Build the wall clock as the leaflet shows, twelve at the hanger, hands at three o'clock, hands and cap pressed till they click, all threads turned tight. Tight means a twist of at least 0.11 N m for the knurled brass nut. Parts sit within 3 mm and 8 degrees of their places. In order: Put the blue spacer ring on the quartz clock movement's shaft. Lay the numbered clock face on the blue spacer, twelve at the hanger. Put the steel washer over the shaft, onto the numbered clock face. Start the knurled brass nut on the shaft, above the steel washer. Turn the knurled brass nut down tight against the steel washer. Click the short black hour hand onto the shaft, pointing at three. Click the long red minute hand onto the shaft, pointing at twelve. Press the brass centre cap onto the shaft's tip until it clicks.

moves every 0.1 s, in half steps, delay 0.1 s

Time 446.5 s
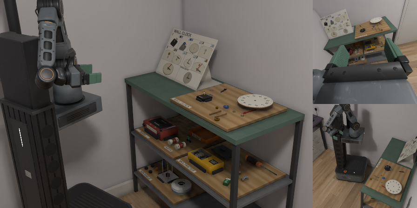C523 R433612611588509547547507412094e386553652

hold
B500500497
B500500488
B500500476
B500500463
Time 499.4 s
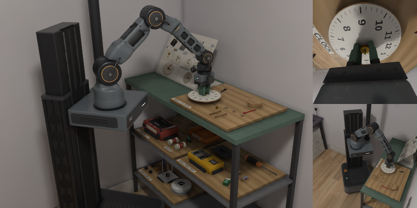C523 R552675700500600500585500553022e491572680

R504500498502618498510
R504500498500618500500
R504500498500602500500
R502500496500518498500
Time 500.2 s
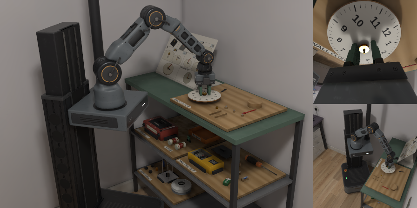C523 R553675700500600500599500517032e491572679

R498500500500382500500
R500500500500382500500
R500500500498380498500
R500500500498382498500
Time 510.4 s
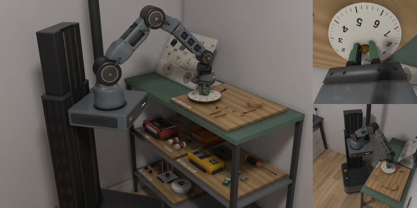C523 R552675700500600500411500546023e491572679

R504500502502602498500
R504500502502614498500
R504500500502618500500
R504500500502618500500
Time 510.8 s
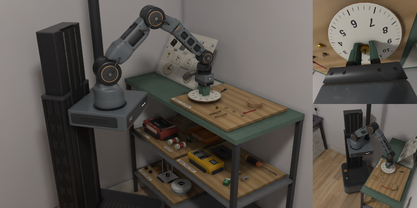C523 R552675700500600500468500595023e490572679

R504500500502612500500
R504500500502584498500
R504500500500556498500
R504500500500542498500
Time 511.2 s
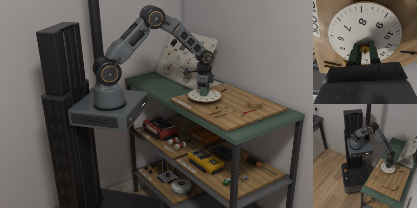C523 R552675700500600500538500592023e490572679

R504500500502540498500
R504500500502538500500
R504500500500544500500
R504500498500572498500
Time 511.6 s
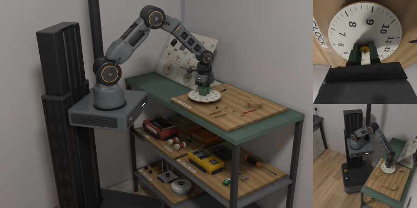C523 R552675700500600500565500576023e491572679

R504500498502600498500
R504500498502614498500
R502500498502618498510
R502500498502616498508
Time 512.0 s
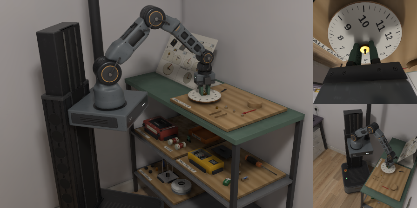C523 R553675700500600500599500511023e491572679

R502500498500600500500
R502500498500520500500
R500500500500430498500
R498500500500390498500
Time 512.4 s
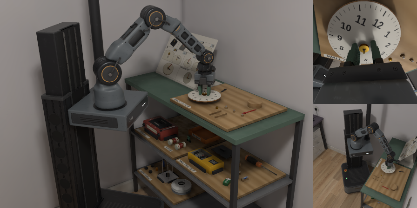C523 R553675700500600500596500473031e491572679

R500500500498382500500
R500500500498382500500
R500500500498382500500
R500500500498382500500
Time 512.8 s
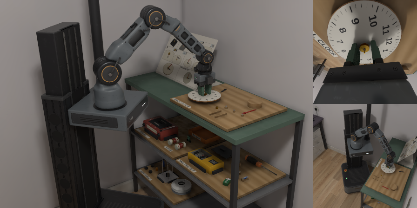C523 R553675700501600500582499558031e491572679

R500500500498382500500
R500500500500382500500
R500500500500382500500
R500500500498384500500
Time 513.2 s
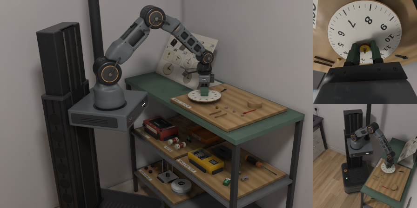C523 R553675700501600500506500600031e491572679

R500500500498382500500
R500500500498380500500
R500500500500382500500
R500500500500382500500
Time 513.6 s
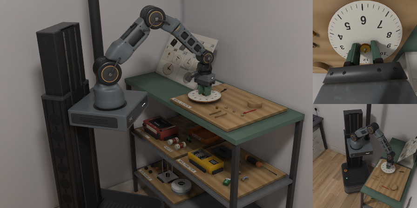C523 R553675700500600500426500567031e491572679

R500500498498384498500
R500500500498382498500
R500500500498380500500
R500500500498382500500
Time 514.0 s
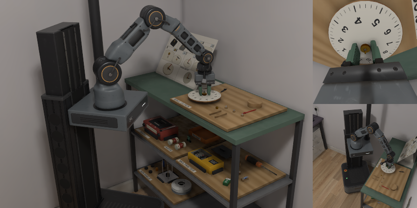C523 R553675700501600500401501484031e490572679

R500500500500384500500
R500498500500382500500
R500498500498380500469
R500500500498380500500
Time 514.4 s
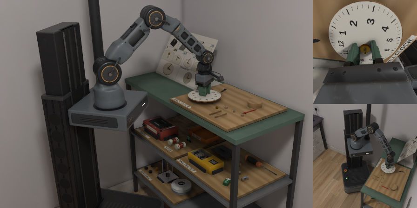C523 R553675700500600500450500413031e491572679

R500500500498390500500
R500500498500432500500
R500500500500476500500
hold
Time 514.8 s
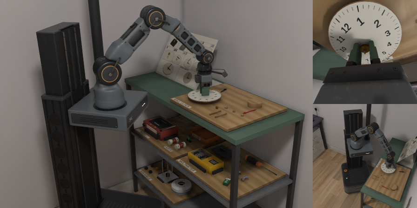C523 R553675700500600500512500401023e491572679

hold
hold
hold
R500500498502550500500
R500500498502600500500
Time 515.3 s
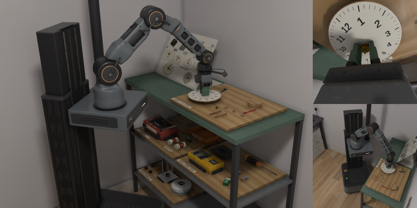C523 R553675700500600500497500400023e491572679

R500500500502616500500
R500500500500616500500
R500500500500616500500
R500500500502616500500
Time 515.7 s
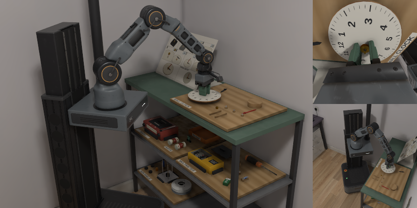C523 R553675700500600500428500430023e491572679

R502500502502618500500
R502500502502620500500
R502500502502618498500
R502500502502618498500
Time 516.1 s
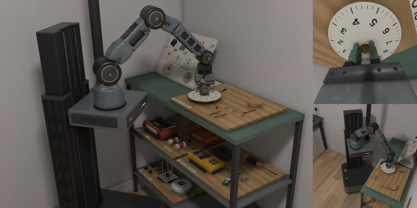C523 R553675700500600500401500513023e491572679

R502500502502618498500
R504500500502610500500
R504500500502584500500
R504500500500554498500
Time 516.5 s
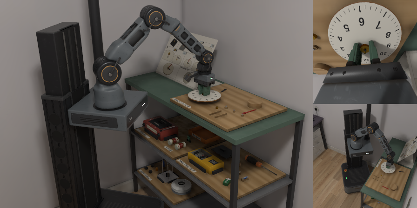C523 R552675700500600500443500582023e491572679

R504500500500542498500
R504500500500540498500
R504500500502540500500
R504500500502544500500
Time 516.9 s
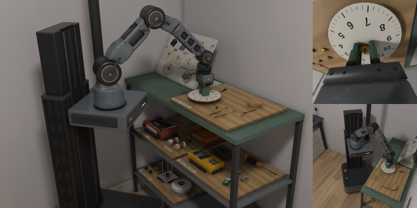C523 R552675700500600500473500596023e490572679

R504500500500572498500
R504500500500602498500
R504500500502614498500
R504500500502616500500
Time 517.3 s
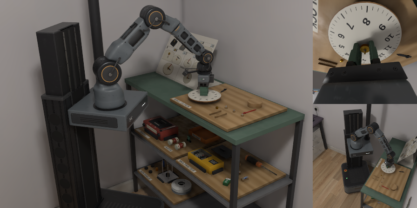C523 R552675700500600500534500594023e491572680

R504500500502618500500
R504500498502620498500
R504500498502618498500
R502500498502616498510
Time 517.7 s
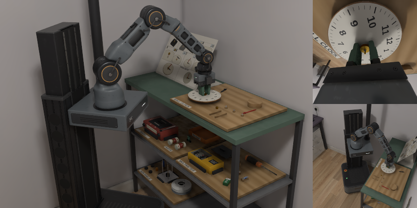C523 R553675700500600500595500533023e491572679

R502500498500618498508
R502500498500604500500
R502500498500518500500
R500500500500428498500
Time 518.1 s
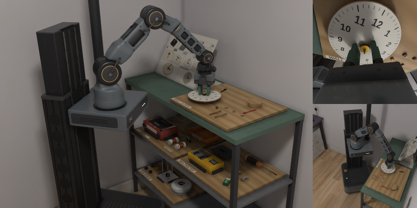C523 R553675700500600500591500459031e491572679

R500500500500390498500
R500498500498384500500
R500500500498382500500
R500500500498380500500
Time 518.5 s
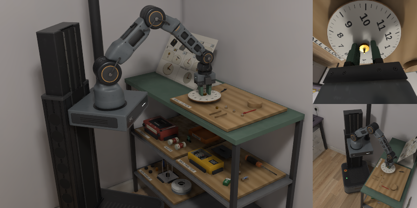C523 R553675700501600500592499538031e491572679

R500500498498382500500
R500500500500382500500
R500500500500382500500
R500500500498382500500
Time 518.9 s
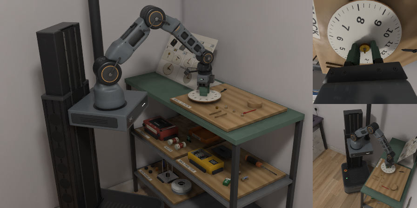C523 R553675700501600500528500596031e491572679

R500500500498382500500
R500500500498382500500
R500500500500382500500
R500500500500384500500
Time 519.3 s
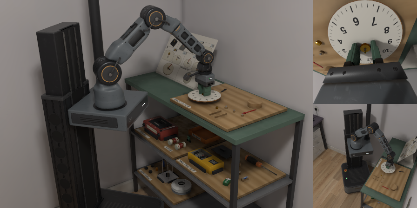C523 R553675700500600500443500582031e491572679

R500500500498382498500
R500500500498380498500
R500498500498382500500
R500498498498382500500
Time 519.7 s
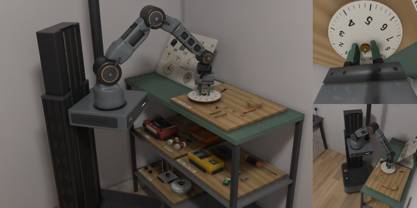C523 R553675700501600500400501506031e491572679

R500500500498382500500
R500500500500382500500
R500500500500382500500
R500500498498384500469
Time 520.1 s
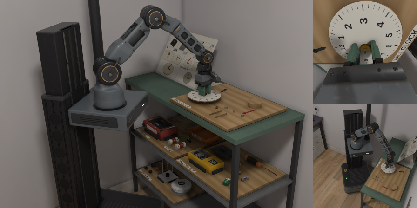C523 R553675700501600500432501426031e491572679

R500500500498382500500
R500500500500388500500
R500500500500432500500
R500500500500476500500
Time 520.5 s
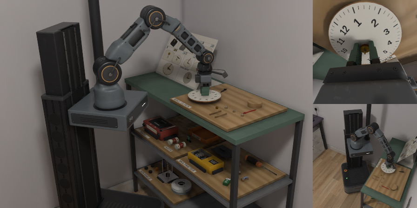C523 R553675700500600500508500400022e491572679

hold
hold
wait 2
R500500498500544500500
R500500498500588500500
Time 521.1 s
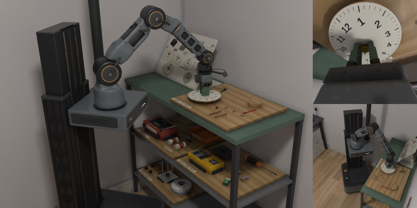C523 R553675700500600500512500401022e491572679

R500500500500602500500
R500500500502602500500
R500500500502602500500
R500500500502600500500
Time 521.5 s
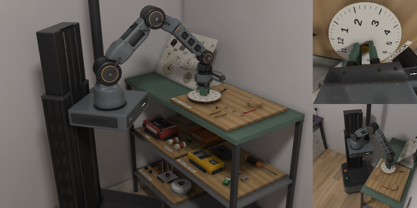C523 R553675700500600500444500417022e491572679

R500500502500576500500
R500500502500548500500
R502500502502536500500
R502500500502534498500
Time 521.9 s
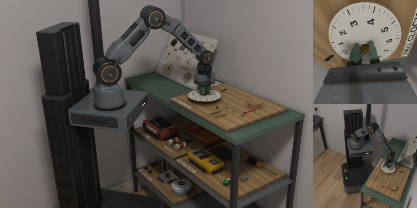C523 R553675700500600499408500461022e491572679

R502500500502536498500
R502500502500534500500
R502500502500534500500
R502500502502534498500
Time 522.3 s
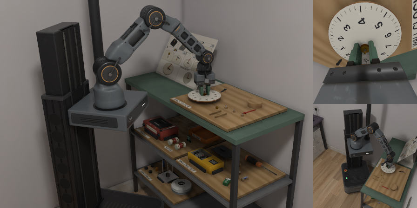C523 R553675700500600500401500487022e491572679

R502500502502534498500
R502500502502534500500
R502500502500534500500
R500500500500498500500
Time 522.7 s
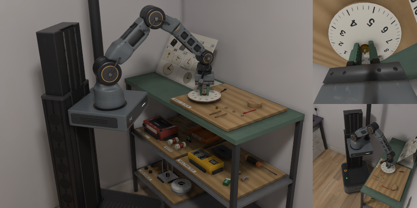C523 R552675700500600500401500513022e491572679

hold
hold
hold
hold
R500500500500514500500
